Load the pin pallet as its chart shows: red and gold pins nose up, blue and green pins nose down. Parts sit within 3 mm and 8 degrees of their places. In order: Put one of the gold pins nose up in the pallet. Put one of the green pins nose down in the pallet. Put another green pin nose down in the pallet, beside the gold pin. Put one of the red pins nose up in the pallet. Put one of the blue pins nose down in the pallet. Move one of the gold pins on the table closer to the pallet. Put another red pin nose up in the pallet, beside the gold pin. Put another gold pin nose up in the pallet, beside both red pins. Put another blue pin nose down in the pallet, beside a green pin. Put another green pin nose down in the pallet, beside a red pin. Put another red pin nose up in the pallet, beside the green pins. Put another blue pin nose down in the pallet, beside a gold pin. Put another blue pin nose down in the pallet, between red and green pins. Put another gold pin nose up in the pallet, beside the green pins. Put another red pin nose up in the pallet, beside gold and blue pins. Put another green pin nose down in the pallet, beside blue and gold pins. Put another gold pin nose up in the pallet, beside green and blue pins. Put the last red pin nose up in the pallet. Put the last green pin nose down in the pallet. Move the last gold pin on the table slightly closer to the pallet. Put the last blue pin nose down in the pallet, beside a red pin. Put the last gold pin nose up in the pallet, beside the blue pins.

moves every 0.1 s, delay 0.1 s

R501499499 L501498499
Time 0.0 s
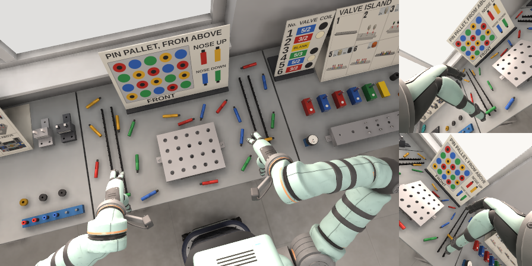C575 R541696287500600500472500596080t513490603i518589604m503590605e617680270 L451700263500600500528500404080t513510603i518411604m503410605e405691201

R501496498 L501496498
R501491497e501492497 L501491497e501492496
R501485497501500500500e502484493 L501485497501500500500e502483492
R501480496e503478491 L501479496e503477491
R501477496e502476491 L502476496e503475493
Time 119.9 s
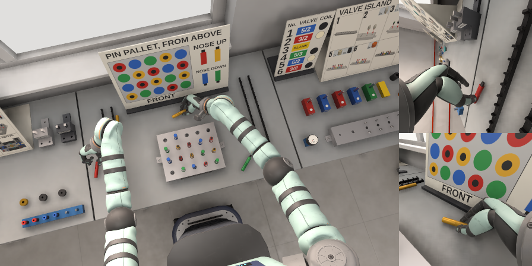C575 R486767345447581474459503591002t512528605i513548606m506537556e564718278 L405764293500586448600500499013t513479605i513443605m505464563e443726241

R501458479502496494500m500500501 L501498498500499501500
R500452465504492489500t501506498
R498454454506489484500t501507498 L501498498500500500500
R496461446508486479500i501494498
R494469439511482475500t501508498i501493498m500500499 L500499499
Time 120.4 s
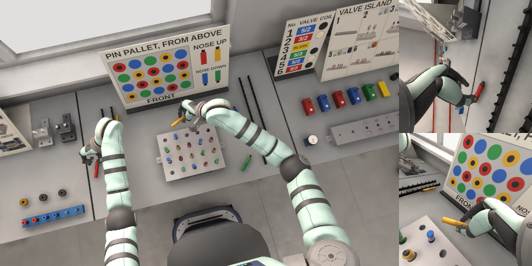C575 R486745326472593477447505585002t512527604i514548606m506537557e575716281 L405764293500586448600500500013t513479605i513443605m505464563e443726241

R491476435514478472500i501492498
R490485436518476469500m500500498
R488493439522474469500
R486502444525472470500
R485510451528471471500
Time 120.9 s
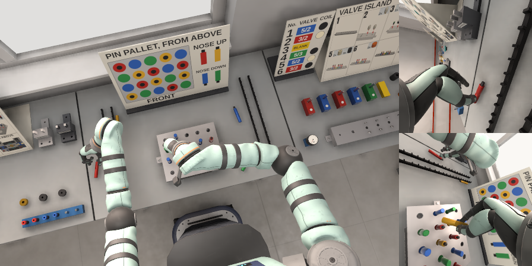C575 R482740294528595516420514558002t512528604i513548606m506537555e561707284 L405764293500586448600500500013t513479605i513443605m505464563e443726241

R485515462528473476500
R486519474525476481500e469495491
R489519485520481486500i501493498
R493516493514486492500t502507499i501494498
R496512497508491496500
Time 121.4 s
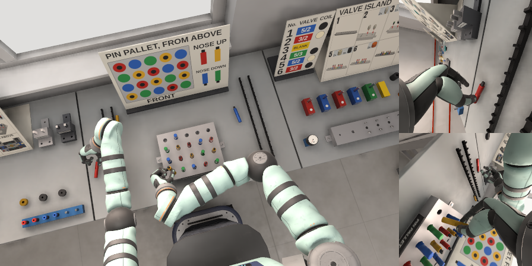C575 R475749283538565566408524531002t512528605i513548606m506537555e546705280 L405764293500586448600500500013t513479605i513443605m505464563e443726242

R499507499504495498500m500500501
R500503499t501506498
R501501499i501495498
R501499499m500500501
Rt500506498
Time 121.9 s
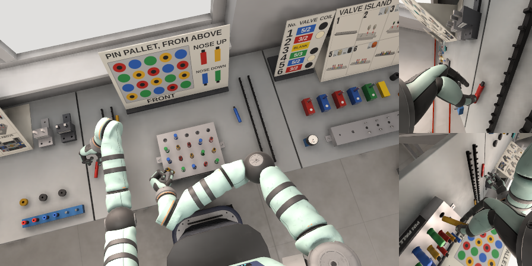C575 R474752283537562570407524527002t513528605i514548606m506537556e545705279 L405764293500586448600500500013t513479605i513443605m505464563e443726242

hold
R501501499 L501502499500500499500
R500505500501500500500 L501509499500500498500
R499505500501500501500 L501512498501500498500
R498503500501500503500 L501511498
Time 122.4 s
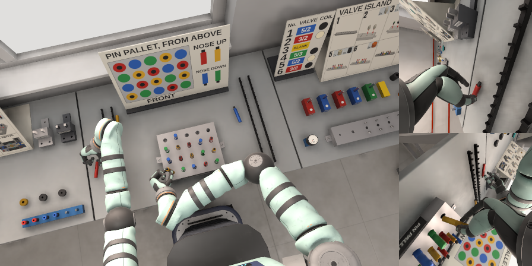C575 R474754284536561570407524528002t513528604i514548606m506537556e544706279 L405768293502586448600498500013t513479605i513443605m505464563e442726241

R501501499502500507500 L501507499t500494500i499504500
R508501497504500513500 L502504499500500500500
R511504497504500515500 L502501499i500504500
R510508498504500512500 Lt500495500i500505500
R507510499503500508500 L501499499t500495500i501505500
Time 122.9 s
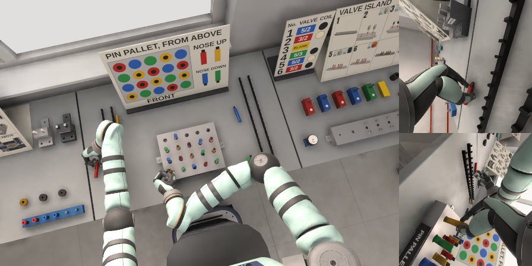C575 R476756283524563574404503528002t513528604i514548606m506537556e551710280 L405771293502586449600498500005t513473605i513446605m505464563e442726241

R503508499 Lt500495500i501505500
R501505499t500503499i500497499e499499501 Lt500498500
R501503499t499500500i500499500 Lt501496498i501505498m500500499
R501500499t500499500i500501500 Lt501493497i501508497m500500497
R501497499t500498500i500502500 L501500499
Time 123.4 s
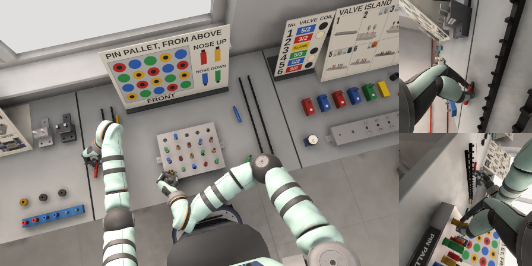C575 R477760283522563575404500528003t513527605i513549606m506537556e551711279 L405771292502586449600498500001t513470604i513449605m505464562e442726241

R500492496t500498500i500502500 Lt500492498m500500497
R499485493t500497500i500503500 Lm500500497
R500482493t500494500i499508500m500500502 L502497500
R502483496t500496500 L504492500502502499500m500500497
R508483500500501500500i499505500e505496504 L509486501506505499500t501494498i501506498
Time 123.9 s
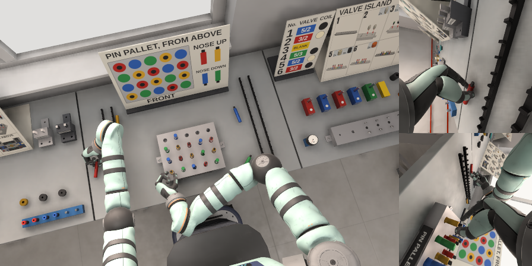C575 R476753281522563574404500528012t513522605i513556606m506537558e552711279 L405770293502586450600497499001t513470605i513449605m505463557e442727241

R517480502500503500500m500500502e512497506 L516482503510508498500i501505499
R530480503500505500500e523503505 L525478506516513496500i501506498e504518479
R542485505500507500500m500500502e534508504 L536474509522519493500t501493498i501507498m500499499e502521472
R549491506500508500500e540510502 L543474511526523489500i501508498e499519471
R552497507500508500500i500499499m499500502e544509500 L544476512527524485500e489514472
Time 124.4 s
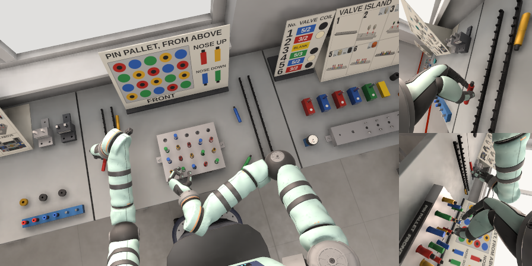C575 R494745283528564571407500537014t512521605i512558606m506537560e566713282 L420759298502598482594492468001t513470604i513449605m505463555e444737228

R552502508501508500500e545506499 L543479513526524482500t500493498m500500499e479508475
R551506508501508499500m500500502e545502498 L543482513524523479500e479504479
R551509507500507499500e545497497 L542484514521523477500e484503483
R551512507500507500500m500500501e546492497 L542486515519523475500
R550515507500506500500e544487497 L542489515517522472500
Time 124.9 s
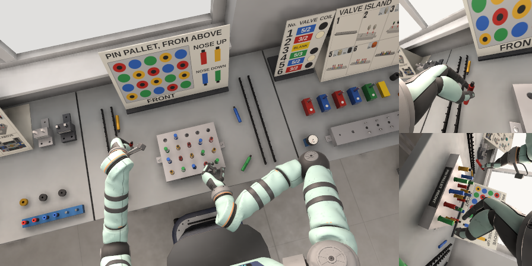C575 R522749287537564567413499548013t512521605i513557605m505537562e592712281 L445750307539591515566484427001t513470604i513449605m506463554e436740217

R549518507500504499500e542483496 L542492516515521470500
R544520506500503499500e536482496 L539496516511519472500
R536521504e526485496 L533501514508516475500
R525519503 L525505511505513480500
R514516501 L516509507503508486500
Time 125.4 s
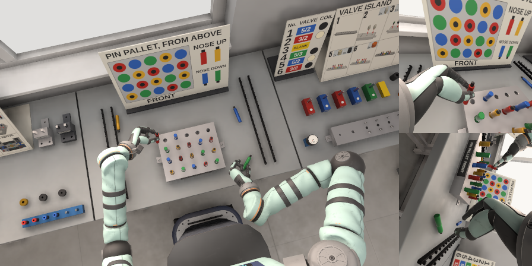C575 R544760291540564566415500552013t512521605i513557605m505537562e609704279 L466748315580560509528477407001t513470604i513449605m506463554e439740219

R506511500 L508509503502504492500
R502506499 L503506501t501494498i501506498
R501502499 L501503500500500499500t501495499i500504499m500500501e497499501
hold
R500499499 Lm500501502
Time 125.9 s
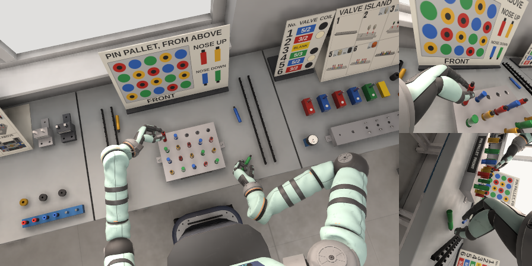C575 R545764291540564565415500552013t512521605i513557605m505537562e609705278 L468752316584553507523476406002t513470605i513449606m506463555e439740219

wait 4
R499499499 L499499499
hold
hold
hold
R499506498 L500502499
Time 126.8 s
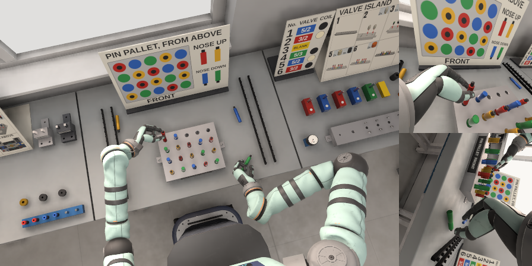C575 R545764291540564565415500552013t512521605i513557605m505537562e609705278 L468752317584553507523476406001t513470605i513449606m506464556e439740219

R498513498 L500505499500501500500
R499513498 L499504501501501500500
R500509499t500503500i500498500e495502501 L499501501504500501500
R500506499t500505500i500496500 L500500496510500502500
R499503499t500505500 L501502491515500503500e498508479
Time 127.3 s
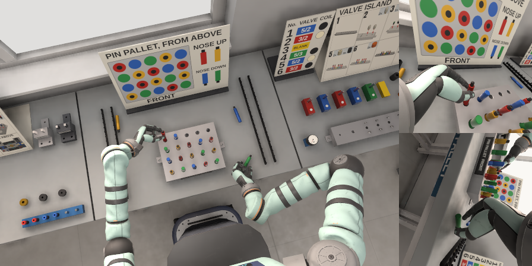C575 R545770291540564565415500552011t513522605i513557605m505537562e607708278 L468754317584554509523481405001t513470605i513449606m506464556e440741217

R500501499t500505500i500496500 L502506491515500503500e497508479
Rt500504500i500496500 L501509493511500502500
Rt500505500i500496500 L500509496
R499499500t500505500i500496500 L500508498501500500500t500497499
Rt500501500i500499500 L500504499t500499500i500501500
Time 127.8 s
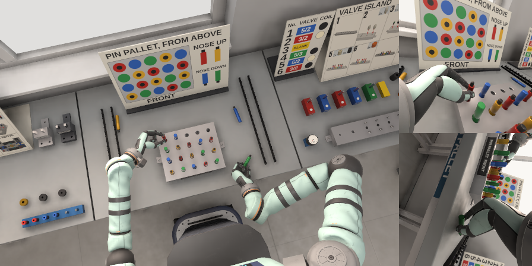C575 R545771291540564565415500552003t512528605i513552605m505537562e607708278 L468758314581555519523500403001t513470605i513449606m506464556e441744210

R500499499t501505498i501496498m500500499 L500501499t500501500i500499500
Rt501507497i501494498m500500497 L500498499t500501500i500499500
R500498499t501508498i501493498 L498495499t500502500i500498500
R499495501499500501500m500500497 L495488498t500503500i499497500
R497491504497501501500t501506499m500500497 L492483497i500498500m500500501
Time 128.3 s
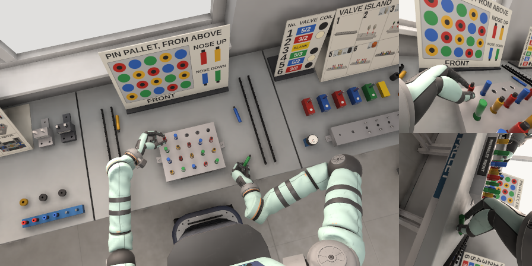C575 R544771291540564565415500552001t512530604i513551605m505537560e607707278 L467758314582555519523499403004t513472605i513447606m506464556e440744210

R493486509494503503500t501504499i501496499 L493486498500500501500t500507500i500494500m500501503
R489482515491504505500m500500498 L496490499500500502500t500511499i500490499
R485478522486505507500e496469515 L493491502500500504500t500516499i500485499m500501503
R481476526482507509500i500496499e494463517 L489490505499500507500t500518500i500483500m500500502
R478476527480508510500e494464515 L483492507497501511500t500519500i500482500m500499503
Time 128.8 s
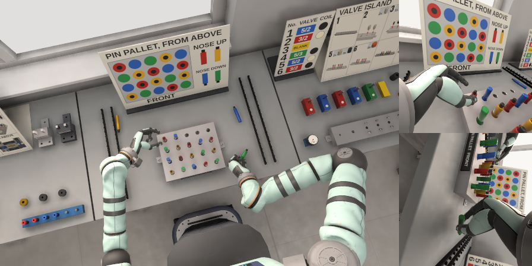C575 R539763299538579549419503558002t513529605i514551605m505537557e606695285 L463752314579559519523500403024t513486604i513433605m506465560e435742212

R477476527480509512500e494468511 L479494509497501514500t500517500i500483499
R476477527479510513500t500505498i501495498 L478497510497501515500t500514499i500488499
R476477527479510515500t500506498i501493498 L478499510497501516500
R476478525479511516500t500507498m500500499 L478500510497501516500
R477480524479511517500m500500498 L478501510496501516500
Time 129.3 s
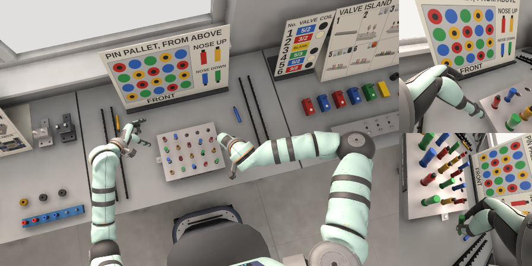C575 R525752313521597508429510570002t513529604i513550605m505537557e602681289 L451752320560579513521500402057t513508604i513413605m506464562e428734220

R476482523480512518500t501508498 L478502510496500515500
R476483521481512518500 L478502510497500515500
R476485517481512518500i501493498 L478503510498501516500
R475487514482513519500 L479504509498501516500
R473490511483514519500 L480505509497501515500
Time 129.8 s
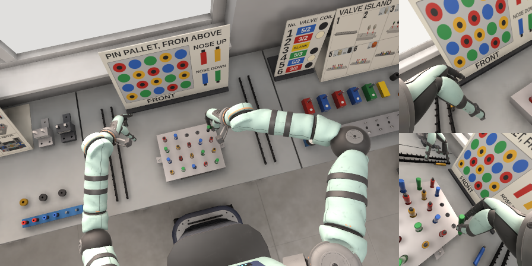C575 R510743323486594469442517580001t513530605i513551605m505537555e596681291 L438755326535593507519500402057t513509604i513414605m506464562e424728228

R472494507484514519500 L480506509497501515500
R469502501487511516500 L480507509498501515500
R469511494492507511500 L480508509498501514500
R477519490496504505500 L483509508498500512500
R487523490 L487508505499500510500
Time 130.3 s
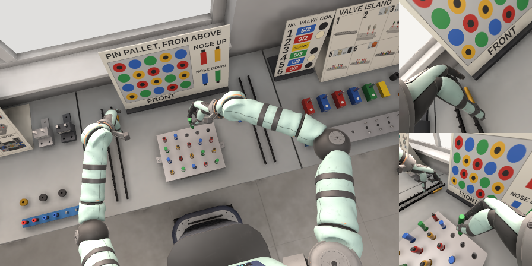C575 R492743325454576454453522585001t513530605i513551605m505537555e588691291 L426760331510600501518500402057t513509604i513414605m506464562e424722234

R494519493t500506498i501494498 L492506503499500507500
R499513496t500504499i501496499 L496504501499500504500
R500508497i501495499m500500501 L499502500500500502500
R500504498 L500501500
Rm500500502
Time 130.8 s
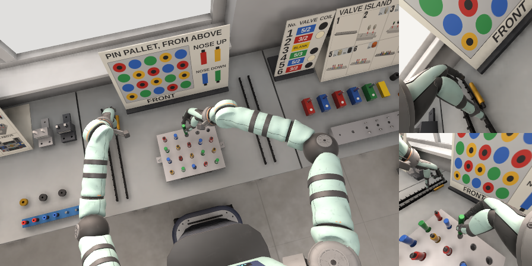C575 R489751323454576454453523585002t513529605i513551606m505537555e585695290 L422764333501600500517500402057t513509604i513414605m506464562e424721236

hold
R501499498
hold
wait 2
R501498499
hold
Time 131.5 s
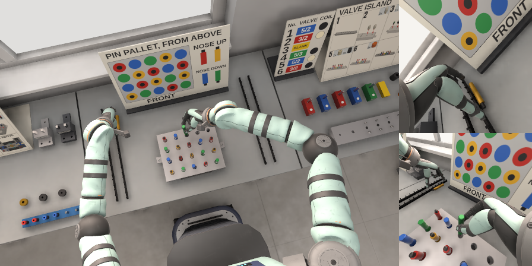C575 R490752323454576454453523585002t512529605i513551606m505537557e586695290 L422764333501600500518500402057t513509604i513414605m506464562e424721236

R501498499
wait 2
R501503498 L500506498500500501500
R501507498 L500513497
R501507497 L501513498
R502506496501500501500 L501509499t500495501i500503501
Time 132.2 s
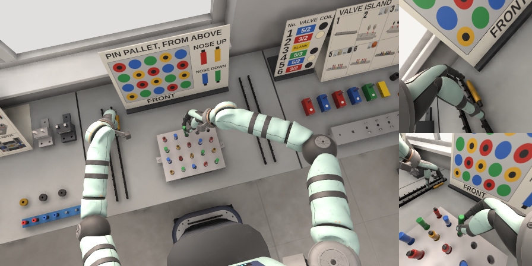C575 R490754322454576454453523585002t512529605i513551606m505537557e585697290 L422769333500600500518500402057t513509604i513414605m506464562e425722236

R502504497504501502500 L501506499t500493501i500505501
R502501498507501504500 L501503498
R502501496510500506500 L501500499t500496500i500503500
R503503494512500506500e511510494 Lt500497500i500503500
R503505494510500505500 Lt500496500i500503500
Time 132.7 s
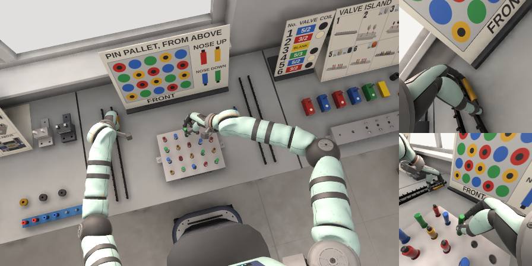C575 R491757321448578466453506588002t513529605i513551606m505537557e590701287 L422771333500600500518500402047t513501605i513419606m506464562e426722236

R503506495506500504500t501504499i500497499 Lt500496500i500504500
R501504497t500501500i500499500 L500499499t500499500i500501500
Rt500499500i500501500 Lt500495501i500505501m500500498
R501498499t500499500i500501500 Lt500494501i500506501m500500497
R502495499t500498500i500502500 Lt500493501i500507501
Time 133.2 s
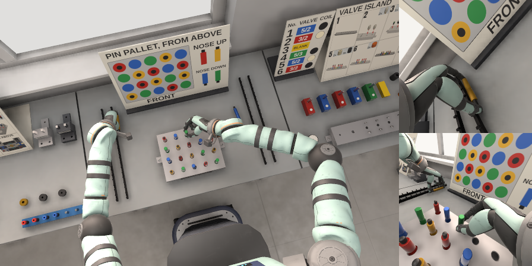C575 R491759320445578470452500588004t512528605i513552606m505537557e592704285 L422771333500600500518500402045t513500605i512420606m506464561e426722236

R504487501t500497500i500503500 L500498499m500500497
R506481502501499500500t500494500i500505500m500500501 L501495499m500500497
R505482504501498499500t500494500i499505500m500499503 L501491499t500494500
R503486506502497497500 L502488498i501507501m500500497
R505489511503494494500m500499503 L504487496
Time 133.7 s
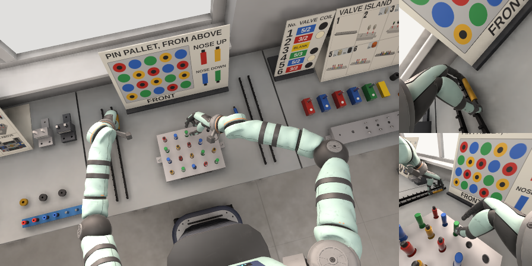C575 R493752323447580470450499587012t512521605i513557606m505536559e594698287 L422768333500600500518500402044t513499605i512421606m506463557e425722236

R508490517505490491500m500500502 L507486494
R512490524510485487500 L510488493
R517491529514479484500m500501501 L513491492m500499499
R522494529518474482500m500501501 L514496491
R527498526523472481500 L513501491
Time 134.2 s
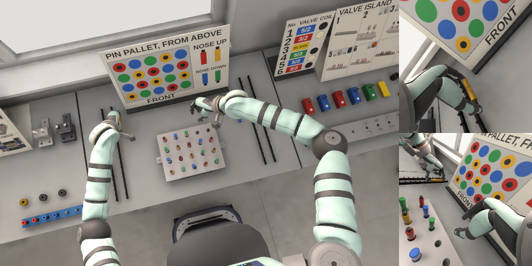C575 R502749337479595477424499566014t512521605i512558606m505536562e588689292 L428764329500600500518500402045t513500605i513421606m506463555e425725233

R531501521526471482500 L510505493
R533504515528470485500 L507507495
R535508508530470489500 L505506497
R538511502531470492500 L502504498
R538513496529472495500 L501501498
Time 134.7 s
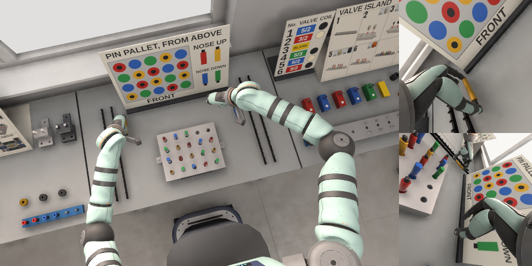C575 R521753346503596528401499514014t512521605i512558606m505537562e598691288 L431768327500600500518500402045t513500605i513421606m506463554e427727231

R536515491527474499500 L501500498
R533515488523478501500 L500499499
R528514487519482502500
R521512488514486502500
R516510489510489503500
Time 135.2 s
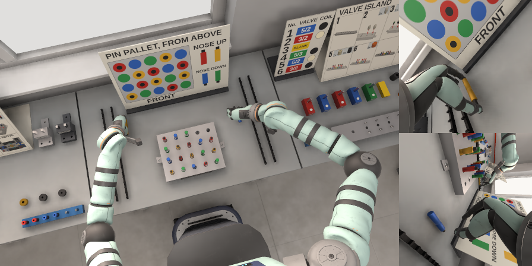C575 R537760342484578561403500475014t512521605i512558606m505537562e616701276 L431768327500600500518500402045t513500605i513421606m506463554e427727231

R511508491508492502500
R507507494505495501500
R504504496503497501500
R502502497 Lt501493501i499506501
hold
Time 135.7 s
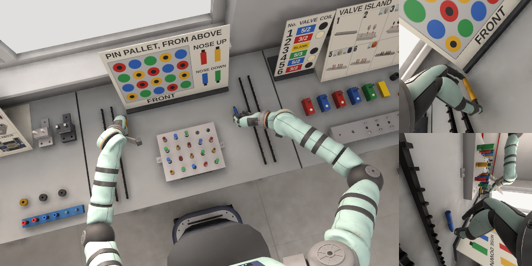C575 R541764339476572566406500466014t512521605i512558606m505537562e620707270 L431768327500600500518500402045t513500605i513421606m506463554e427727231

hold
hold
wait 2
R499499499
hold
R499498499
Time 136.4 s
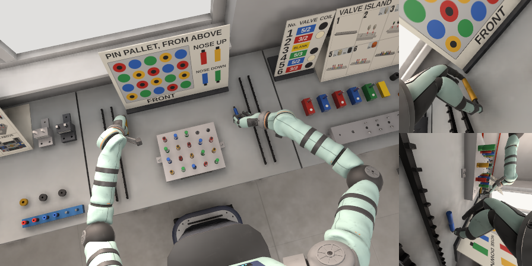C575 R541764339476572565406500466014t512521605i512558606m505537562e619708270 L431768327500600500518500402045t513499605i512421606m506462554e427727231

hold
hold
R500506498 L500502499
R500513498e495507500 L500506499
R500512499500501499500e495506501 L500505499501500500500t499494500i501507500
R500508499t500504499i500495499e495506500 L500503499t499495500i501505500
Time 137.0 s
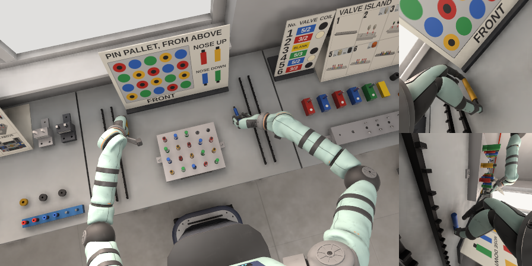C575 R541769339477572566406500467014t512521605i512558606m505537562e618710270 L431770327500600500518500402045t513499605i512421606m506462554e427728231

R500506498t500507500i500492500e496506499 L500501499t500498500i500501500
R499503498t500506500e496504499 L500501498t501500500i500499500
R499501499t500505500i501494500e497503500 Lt501501500i500498500
Rt500505500i501492500e498501501 Lt501502500i500498500
Lt500503500i499498500
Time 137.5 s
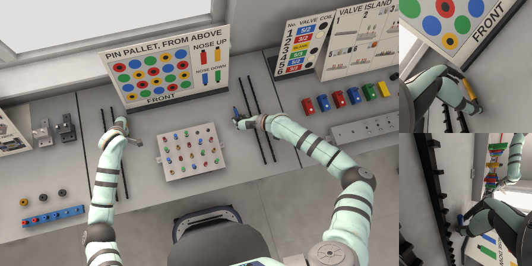C575 R541771339477572566406500467003t512527605i513550606m505537562e617711269 L431771327500600500518500402047t513500605i512418605m506462554e427728231

Rt501504499i501495498 L499499499t501507500i500496500m500500501
Rt501508497i501492496m500500498 L499495499t500509499m500501504
Rm500500497 L500491499t499499500i501503500m500501508
R500499499 L501488499500502501500t499488500i500511500
R500498499t501507498m500500497 L501487499500505503500i500512500
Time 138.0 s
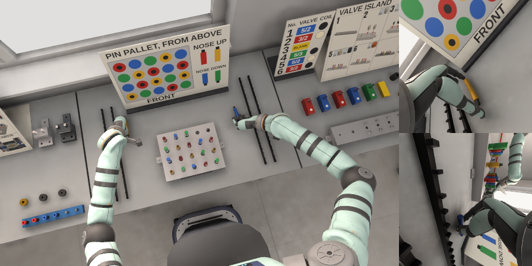C575 R541771339477572566406500467002t512528604i513549606m505537560e617711269 L431768327499600500516501401048t513502605i512420605m506464561e427728231

R500493498 L501487498499511506500t500490500i500512500
R499488498499501500500t501505498i501494498m500500497 L501486498499518510500t500490500i500512500
R496483498497502499500t501504499i501496499 L502487497501524513500t500489500i500512500
R494481498494503497500 L502490496502528515500t500490500i500511500
R492480497491505496500 L501493495503529516500t500491500i500505500
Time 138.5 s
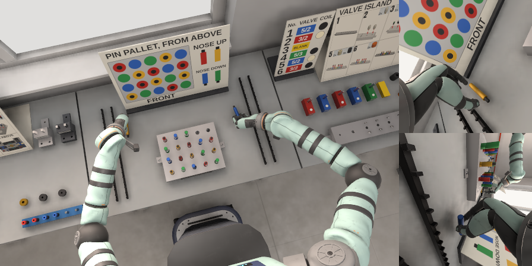C575 R540765339481576563405501470003t513528604i514549606m506537556e618704273 L432762327479598505480501402022t513486605i512439605m506464562e421724230

R489480496488507495500m500500501e492468521 L501494495505530515500t500501500
R486480495485510494500i500494498e486469523 L501496494507530514500t500496499i501507499m500500499
R484480496481512493500t501506498 L501497494509530514500t500496500i500502500m499500500
R480481495476515493500t501507498i501493498m500500499 L501498494510528512500t500495499i500503499
R478481494471518493500i501492498m500500498 L500499495510526510500t500499500i500498500
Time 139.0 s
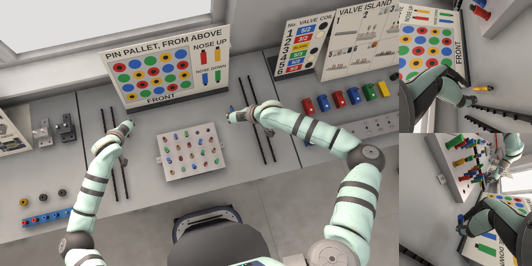C575 R532756336501593537401505489002t513528604i513549606m506537557e610689284 L432760325463586535431500428013t513480605i513444605m505464562e412721224

R477484494469520494500 L499500495510524508500t500499500
R476486494468521496500m500500498 L499501496510522506500
R477489494467522499500t500505499i501495498m500500499 L500501496509519505500
R478492494468523502500t500504499m500500501 L500501496508517504500
R479495494469523504500t500505499 L500502496508515503500
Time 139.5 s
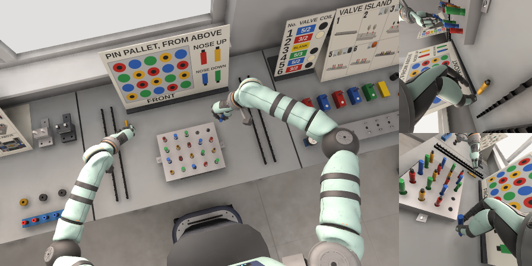C575 R520750331508596474404514523003t513527605i513549606m506537555e591686292 L432761324473573562408500460013t513479604i513443605m505464562e406717219

R480497494470523505500m500500502 L500502497507514503500
R483499494474521506500 L500502497506512502500
R486502495478518507500e486526494 L500502498506510501500
R490504496484513506500e489528492 L500502498504507501500
R495505496490509504500e494520494 L501503498503505501500
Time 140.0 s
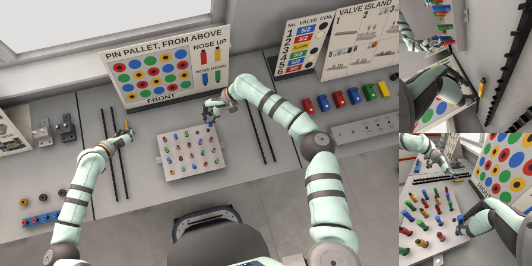C575 R510750328482574435415522548003t513527605i513549605m506537557e582696290 L431763324485565574402501479013t513479604i513443605m505464562e406719217

R498504497495505503500 L501503499
R499503498498503502500 L501501499
hold
R501499499500500500500
R501498499
